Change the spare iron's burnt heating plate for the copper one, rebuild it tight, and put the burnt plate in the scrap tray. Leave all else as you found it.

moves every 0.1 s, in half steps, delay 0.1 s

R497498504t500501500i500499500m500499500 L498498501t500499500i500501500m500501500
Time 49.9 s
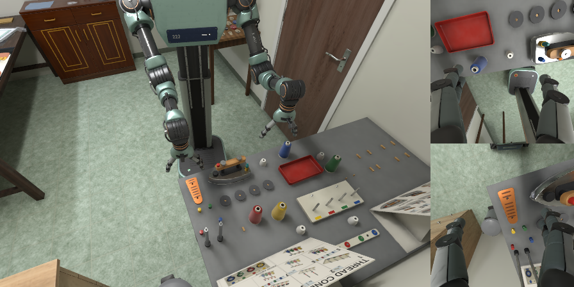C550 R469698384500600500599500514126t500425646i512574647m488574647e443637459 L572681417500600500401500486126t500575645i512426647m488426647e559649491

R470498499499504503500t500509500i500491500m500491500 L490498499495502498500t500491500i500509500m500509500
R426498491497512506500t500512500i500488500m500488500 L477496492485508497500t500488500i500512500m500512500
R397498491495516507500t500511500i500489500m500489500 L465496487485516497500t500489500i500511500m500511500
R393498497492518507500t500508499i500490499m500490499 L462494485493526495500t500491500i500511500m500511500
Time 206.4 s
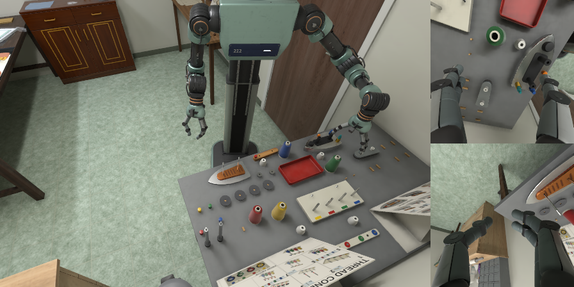C550 R480691426490591461594496465032t500475645i512524647m488524647e476674520 L663698423500600500441500581126t500575645i512426646m488426646e670645503

hold
hold
hold
hold
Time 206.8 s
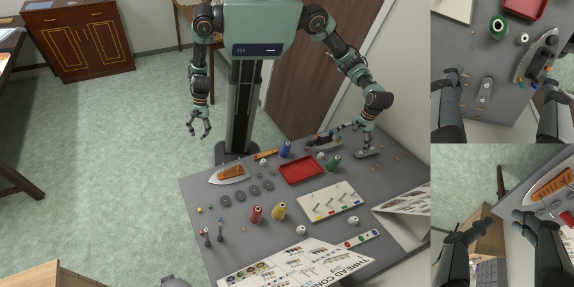C550 R481692426490591461594495466032t500475645i512524647m488524647e477674520 L664698424500600500441500581126t500575645i512426646m488426646e671646503

hold
hold
hold
hold
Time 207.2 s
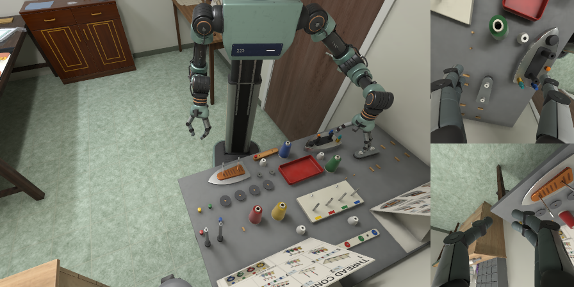C550 R481691426490591461594495466032t500475645i512524647m488524647e477674520 L665698424500600500441500581126t500575645i512426646m488426646e671645503

L509504504500502500500t500495500i500504500m500505500
L525512509500504500500t500487500i500512500m500512500
L545522516500508500500i500512500m500512500
L562530521500512500500t500490500i500511500m500511500
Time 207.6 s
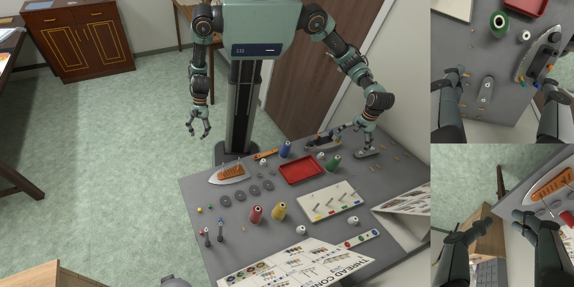C550 R481692426490591461594495466032t500475645i512524647m488524647e477674520 L667700425500600500442500582121t500570646i512431647m488431647e672644504

L574536523500514500500t500493500i500511500m500511500
L580540524500514500500t500495500i500511500m500512500
L584542524499516498500t500495500i500511500m500511500
L583542525499516498500t500494500i500511500m500511500
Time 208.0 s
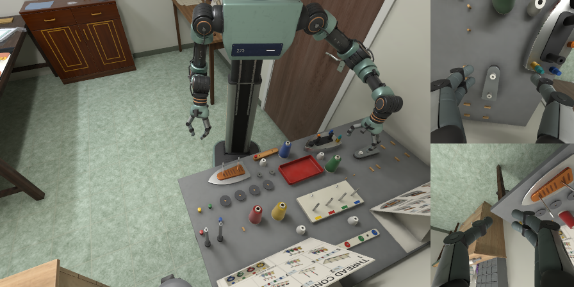C550 R481691426490591461594495466032t500475645i512524647m488524647e477674520 L683708429499600500450499587095t500558646i512446647m488446647e676638507

L579538523499514498500t500493500i500511500m500512500
L568534520499512498500t500492500i500512500m500511500
L550524516499510498500t500491500i500505500m500505500
L532516512500508500500t500491500i500505500m500504500
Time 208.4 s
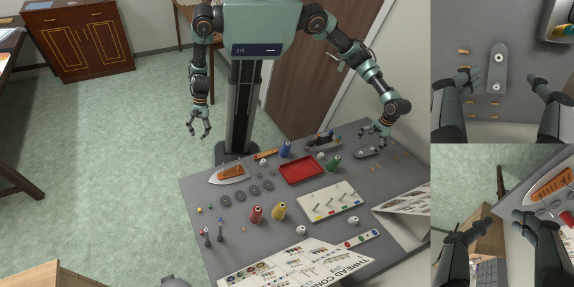C550 R481691426490591461594495466032t500475645i512524647m488524647e477674520 L700717433500600500460500592075t500551646i512458647m488459647e676638507

L515506506t500491500
Lt500501500i500501500m500501500
Lt500492499i500509499m500509499
Lt500497500i500501500m500501500
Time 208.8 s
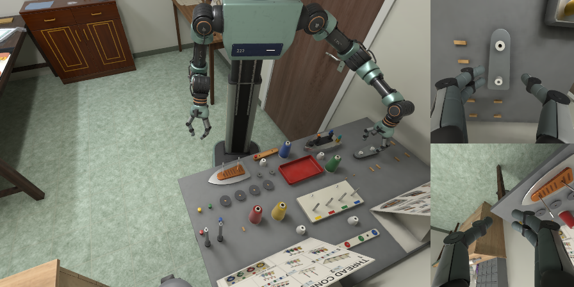C550 R481692426490591461594495466032t500475645i512524647m488524647e477674520 L704719435499600500463500593063t500543646i512462647m488462647e676639506

Lt500491499i500506499m500506499
Lt500499500i500497500m500497500
hold
hold
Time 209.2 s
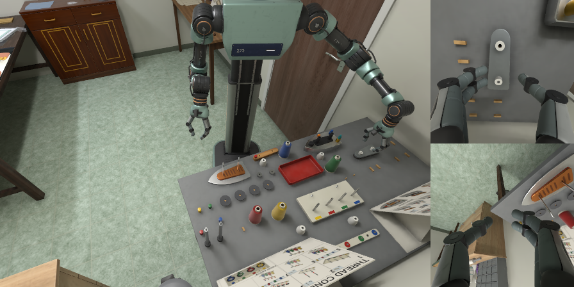C550 R481691426490591461594495466032t500475645i512524647m488524647e477674520 L704719435500600500463500593052t500536645i512467646m488467646e676639506

L497510499
L497524495
L498538492499500498500
L498546492
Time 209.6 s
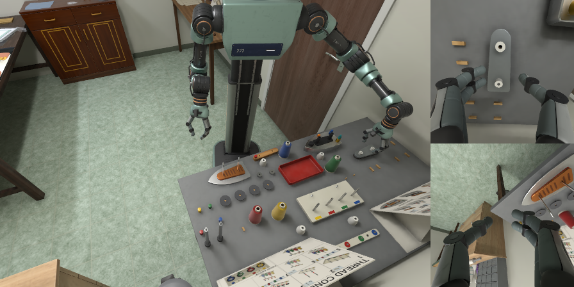C550 R481691426490591461594495466032t500475645i512524647m488524647e477674520 L704723434499600500463500593057t500538645i512464646m488464646e672643503

L498542497
L497528499
L498512501
L499502503
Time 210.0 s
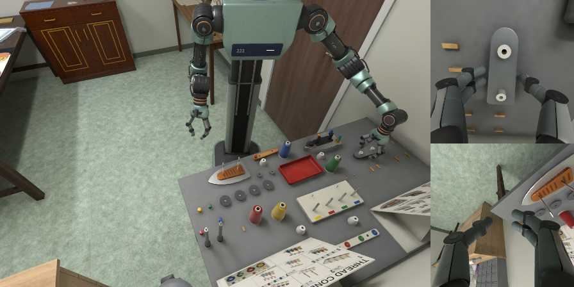C550 R481692426490591461594495466032t500475645i512524647m488524647e477674520 L704731433500600500463500593057t500538645i512464646m488464646e669647500

hold
hold
Lt500496500i500504500m500504500
Lt500488500i500512500m500512500
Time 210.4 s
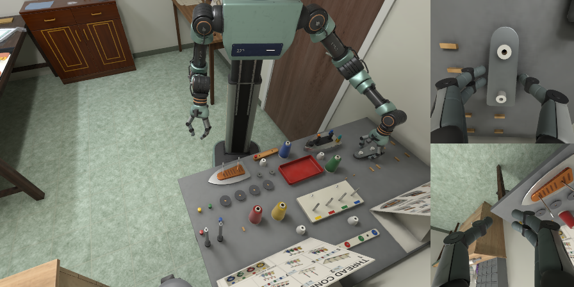C550 R481691426490591461594495466032t500475645i512524647m488524647e477674520 L704732433500600500463500593057t500538645i512464646m488464646e668647499

Lt500488500
Lt500488500i500512500m500512500
Lt500494498i500503499m500505499
Lt500481494i500512496m500514496
Lt500470487i500521492m500523492
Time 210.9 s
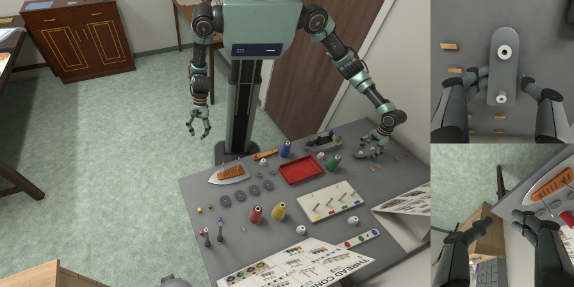C550 R481692426490591461594495466032t500475645i512524647m488524647e477674520 L704732433500600500463500593045t500532646i512471647m488469647e668647499

Lt500468486i500523492m500526491
Lt500467486i500525492m500527491
Lt500468487
Lm500528491
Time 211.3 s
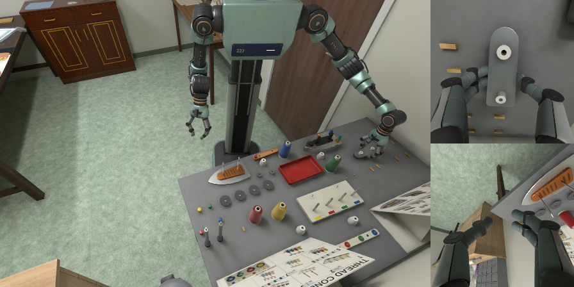C550 R481691426490591461594495466032t500475645i512524647m488524647e477674520 L704732433500600500463500593042t500530645i512471646m488469647e668648499

hold
L498494501
L498482501
L497464502
L499438503
L499416503
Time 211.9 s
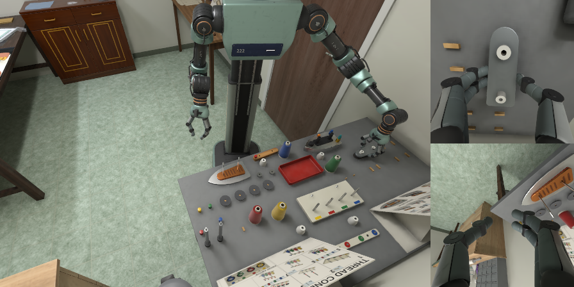C550 R481692426490591461594495466032t500475645i512524647m488524647e477674520 L704727433500600500463500593042t500530645i512471646m488469647e672644502

L498408501
L497412502
L497432502
L497452502
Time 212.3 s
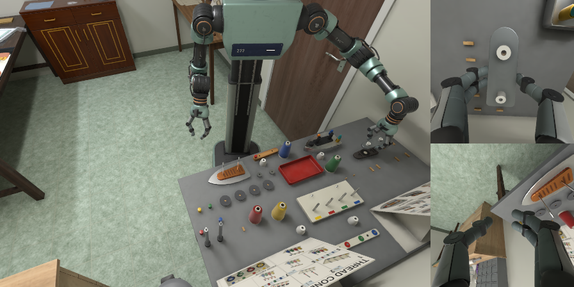C550 R481691426490591461594495466032t500475645i512524647m488524647e477674520 L704711433501600500463501593042t500530645i512471646m488470647e679634506

L497474502
hold
hold
hold
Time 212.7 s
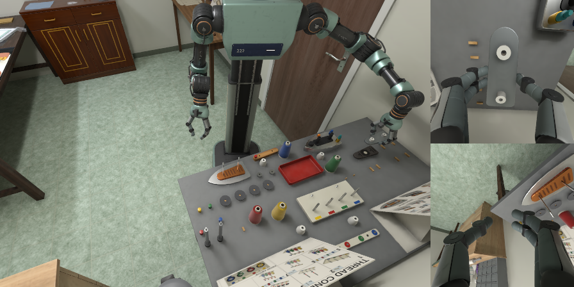C550 R481692426490591461594495466032t500475645i512524647m488524647e477674520 L704705433500600500463500593042t500530645i512471646m488470647e682628507

B499497499
B496489496
B491477492
B486466489
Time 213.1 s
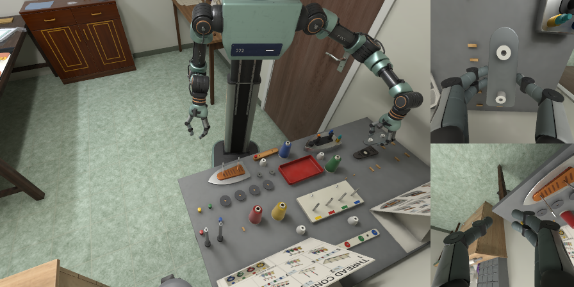C550 R478691427489591461594496465032t500475645i512524647m488524647e475674521 L701706432500600500464500593042t500530645i512471646m488470647e680628507

B481455485
L490488506 B479449483
B476442481
B476441480
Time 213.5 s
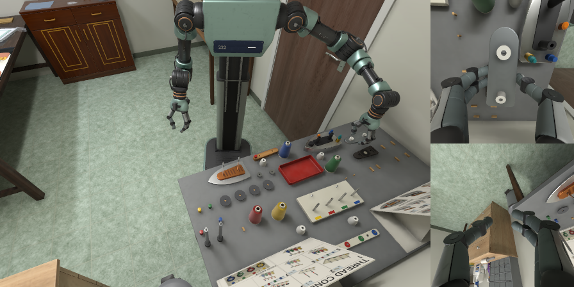C550 R449692441488591461592495460032t500475645i512524647m488524647e450674535 L672705434500600500469500595042t500530645i512471646m488470647e654628510

B476442480
B477445481
B479450483
B483459486
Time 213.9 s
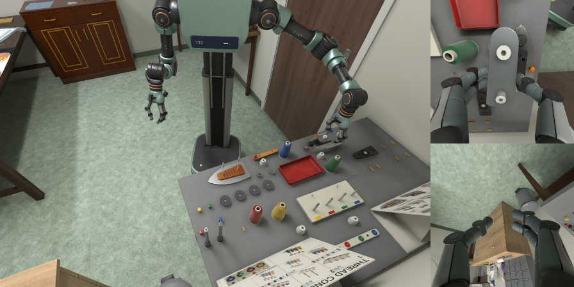C550 R423692455486591462589495455032t500475645i512524647m488524647e432674546 L645705436500600500474500597042t500530645i512471646m488470647e634628512

B487468489
B492479492
B497491497
hold
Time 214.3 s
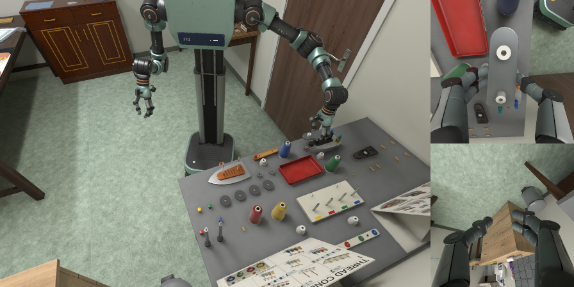C550 R407692464485591462588495453032t500475645i512524647m488524647e418674556 L629704439501600499477501597042t500530645i512471646m488470647e618628515

hold
hold
hold
hold
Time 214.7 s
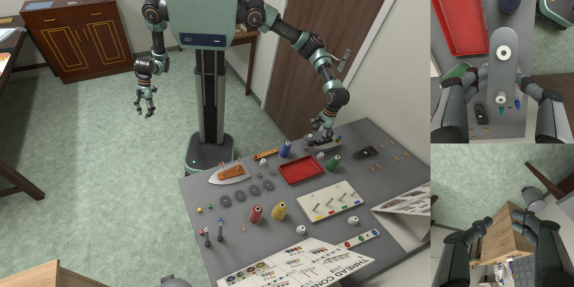C550 R409691463485591463588495453032t500475645i512524647m488524647e418674556 L631706438500600500477500597042t500530645i512471646m488470647e618628515

hold
hold
hold
hold
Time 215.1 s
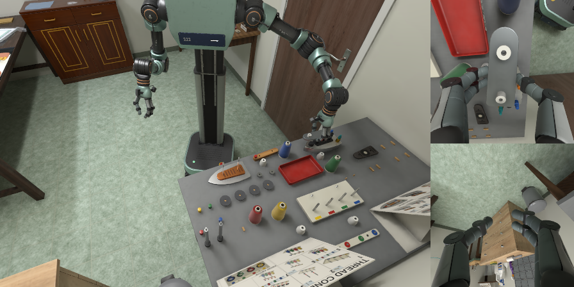C550 R409692463485591462588495453032t500475645i512524647m488524647e418674556 L630705438500600500477500597042t500530645i512471646m488470647e618628515

L484494495
L465492487500498500500
L445492475
L427492463500498500500
